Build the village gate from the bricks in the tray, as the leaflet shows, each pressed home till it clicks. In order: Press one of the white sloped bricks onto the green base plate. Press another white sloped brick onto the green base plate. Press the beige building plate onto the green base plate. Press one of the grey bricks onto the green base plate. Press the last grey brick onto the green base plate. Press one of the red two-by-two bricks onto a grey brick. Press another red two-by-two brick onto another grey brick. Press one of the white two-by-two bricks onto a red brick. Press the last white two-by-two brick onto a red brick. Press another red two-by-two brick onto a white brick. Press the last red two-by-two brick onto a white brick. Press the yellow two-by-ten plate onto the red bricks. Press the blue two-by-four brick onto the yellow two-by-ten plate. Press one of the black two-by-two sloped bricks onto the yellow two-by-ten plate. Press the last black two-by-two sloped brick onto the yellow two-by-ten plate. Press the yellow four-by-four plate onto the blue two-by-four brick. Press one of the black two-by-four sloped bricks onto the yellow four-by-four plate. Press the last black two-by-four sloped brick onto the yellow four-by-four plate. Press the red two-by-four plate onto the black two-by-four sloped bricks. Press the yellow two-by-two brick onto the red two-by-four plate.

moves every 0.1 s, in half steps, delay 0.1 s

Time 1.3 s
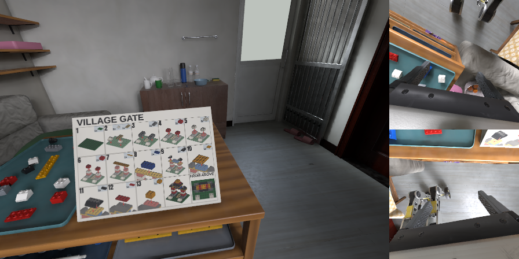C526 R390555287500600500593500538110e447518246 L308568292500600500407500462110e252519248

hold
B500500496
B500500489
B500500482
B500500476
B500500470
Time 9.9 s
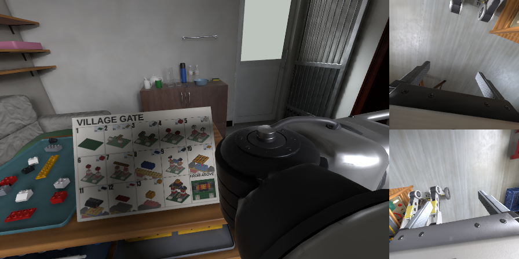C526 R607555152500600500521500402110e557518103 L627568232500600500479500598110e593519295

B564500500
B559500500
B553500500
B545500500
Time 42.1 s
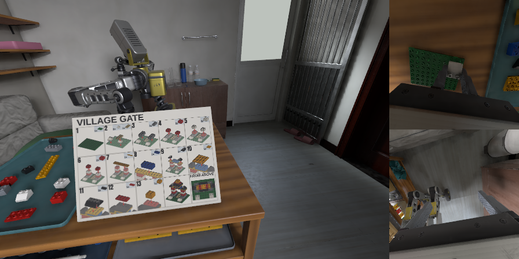C526 R328564644500600500487500599110e382526689 L422590419499600500401499514030e356541448

L503518501499500498500
L504532502499498498500
L504536502499498498500
L503532501
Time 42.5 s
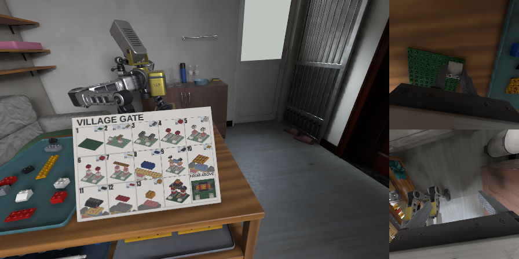C526 R328564644500600500487500599110e382526689 L422593419500600500401500513030e356542448

L500524500
L500516500
L500508500
hold
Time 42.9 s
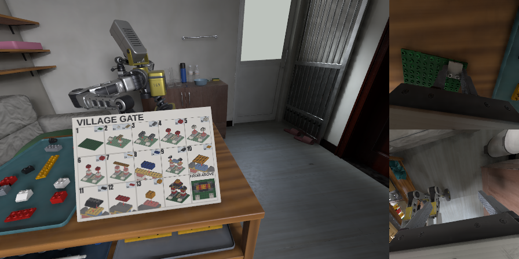C526 R328564644500600500487500599110e382526689 L422599419501600500401501513030e356543449

hold
hold
L500502500
hold
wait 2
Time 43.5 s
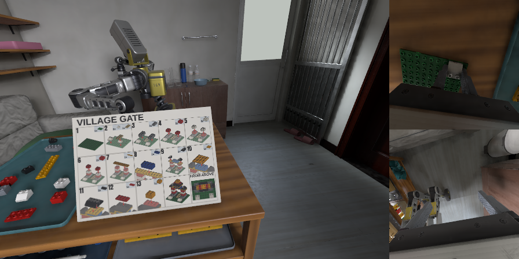C526 R328564644500600500487500599110e382526689 L422599419501600500401501513030e356543449

hold
L500502500
L500506500
L500510500
L500514500
L500520500
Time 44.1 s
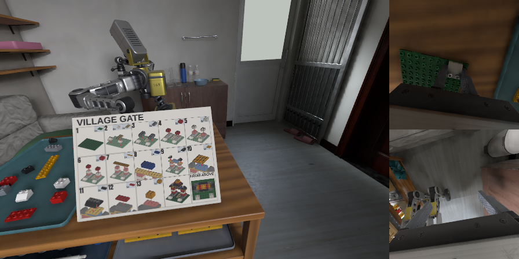C526 R328564644500600500487500599110e382526689 L422600419501600500401501513030e356543449

L500520500
hold
hold
L500508500
L500500500
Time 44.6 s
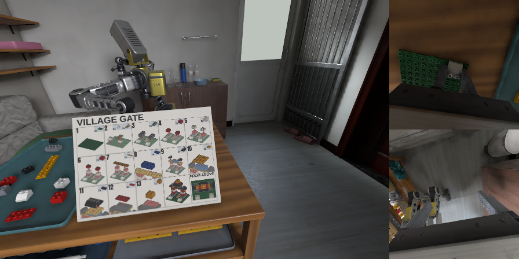C526 R328564645500600500487500599110e382526689 L422601419500600500401500513030e356543448

hold
L500498500500500500510
hold
hold
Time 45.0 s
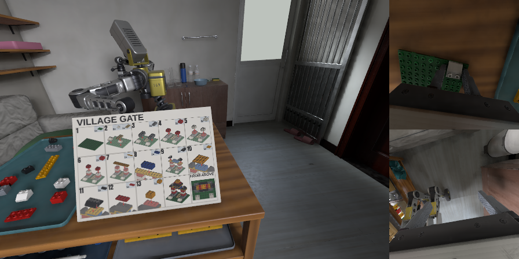C526 R328564644500600500487500599110e382526689 L422600419500600500401500513040e356543449

hold
L500496500
L500478500
L497458495
L480448477496492500500
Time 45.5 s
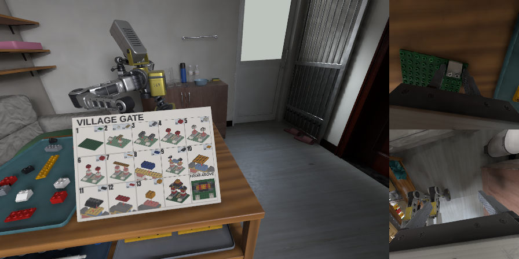C526 R328563644500600500487500599110e382526689 L422598419500600500401500513040e356543449

L458450455491486500500
L440466435487482501500
L432484424487480501522e476498523
L430496420487478501500e480504521
